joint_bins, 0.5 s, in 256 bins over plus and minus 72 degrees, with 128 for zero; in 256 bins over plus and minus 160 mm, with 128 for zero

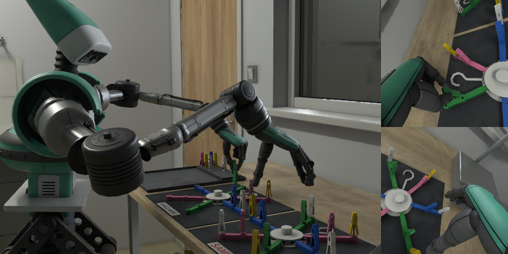R joints 61 65 -46 111 -120 78 -142, 524 -285 187, 0 0 -100, 100 0 0, 96, tips 15 -12 123, 21 106 124, 4 106 125, -13 107 122, -28 104 102. L joints 100 64 -106 95 100 -43 -16, 550 258 101, 2 1 -100, -76 65 -1, 0, tips 15 -37 124, 16 -57 125, 6 -45 63, -10 -42 56, -22 -42 51. Torso joints 305. Base. Camera 187 -1243 441, 14 98 -13, 99 -14 -2

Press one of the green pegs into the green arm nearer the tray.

128 128 128 128 128 128 128 255 128 128 128 128 128 128 128 128 128 128 128 128 128 128 128 126 129 129 127 131 129 123 1 128 128 128 128 128 128 128 128 128 128 128 128 128 128 128 128 128 128 128
